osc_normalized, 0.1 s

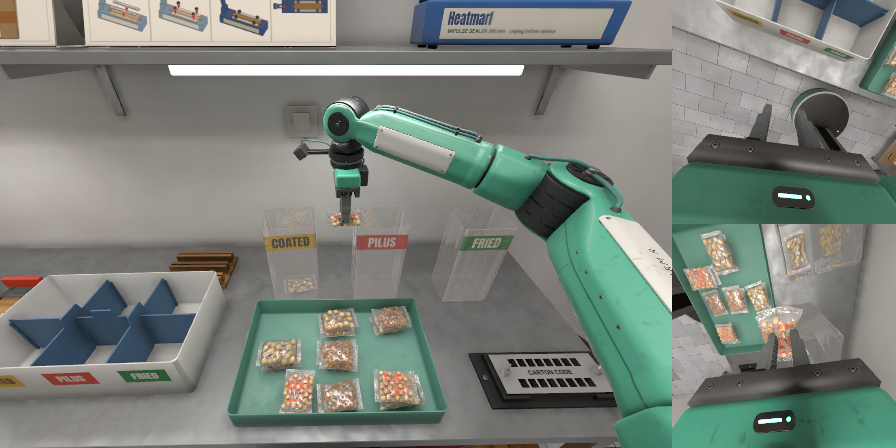R 654 -111 1106, 0 0 -100, 100 -9 0, 19. L 329 471 1126, 15 0 -99, 2 -100 0, 36. Base. Head -9 34. Camera 142 -12 1439, 81 -12 -57, -15 -99 0

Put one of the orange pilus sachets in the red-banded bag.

[0.050, -0.130, -0.002, 0.010, 0.009, -0.018, 0.66, 0.000, 0.000, 0.000, 0.000, 0.000, 0.000, 0.35, 0.000, 0.000, 0.000, 0.000, 0.000]
